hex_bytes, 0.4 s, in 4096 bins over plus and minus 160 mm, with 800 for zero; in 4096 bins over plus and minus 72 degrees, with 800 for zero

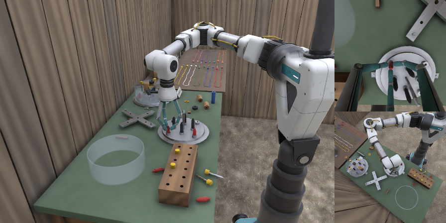R -10 568 957, 0 100 0, 66 0 75, 17, tips 0 -13 197, 14 8 199, -12 8 199. Base. Camera 625, -1 45 89, 100 2 0

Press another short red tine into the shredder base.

80C80B7D0800800800E3F8007F28137E67F280D7FF7F180A800800800
